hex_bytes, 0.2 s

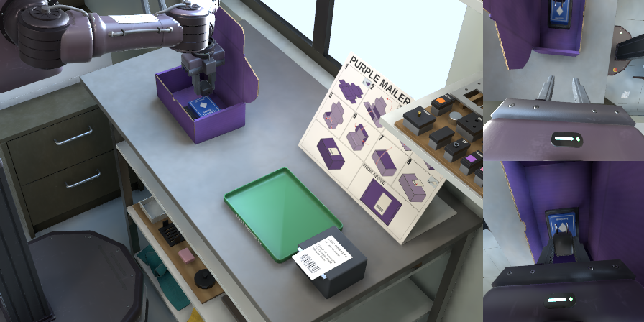R -95 1171 1509, 0 100 0, 86 -1 51, 35. L -238 1062 1699, 15 95 -27, -86 0 -51, 35. Base. Camera 1282, 1 69 72, 100 -1 0

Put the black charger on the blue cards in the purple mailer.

8047FE9978087F3800FFF8008047FE800800800AD6800800800
